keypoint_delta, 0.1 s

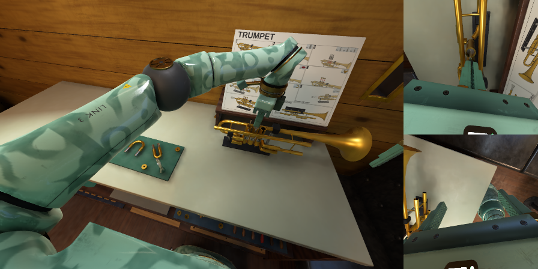R 423 283 109, 0 100 -1, 26 -1 -97, 110. L 198 340 361, 0 100 0, 50 0 87, 3. Base. Head 15 48. Camera 523, 0 74 67, 100 0 0

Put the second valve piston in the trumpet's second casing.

R500500500 L501508500496499495501499503 B500500500 E499500
